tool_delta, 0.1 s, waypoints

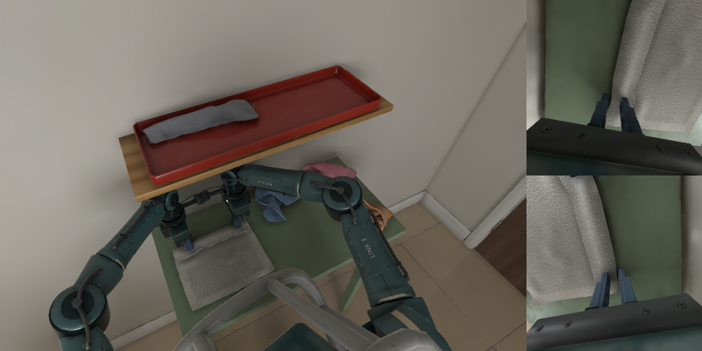R -95 814 534, -4 99 -12, -45 9 89, 17. L -234 814 461, 11 99 -4, 44 -8 -89, 21. Base. Camera 836, -1 75 67, 100 1 0

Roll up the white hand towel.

R500501496502500500519 L500499497497500500513 B500500500
